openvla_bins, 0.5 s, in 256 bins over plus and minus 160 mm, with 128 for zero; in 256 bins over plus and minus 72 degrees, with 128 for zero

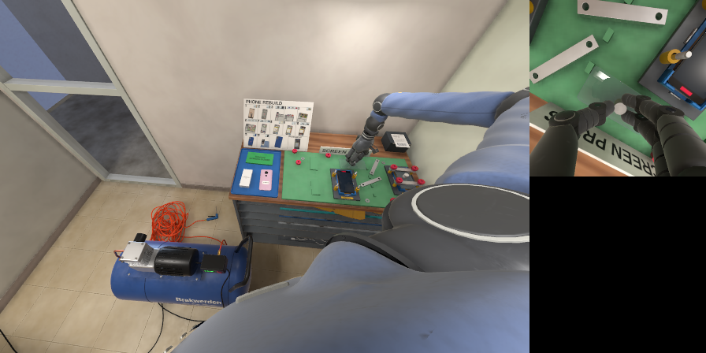R 515 -90 1120, 0 61 79, -91 33 -25, 10, tips 0 -16 176, 15 15 177, -15 17 178. Base. Head -28 52. Camera 879, -1 -61 -79

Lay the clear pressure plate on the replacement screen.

128 120 118 128 133 134 0 128 130 127 128 126 128 128 126 128 128 128 128 128 128
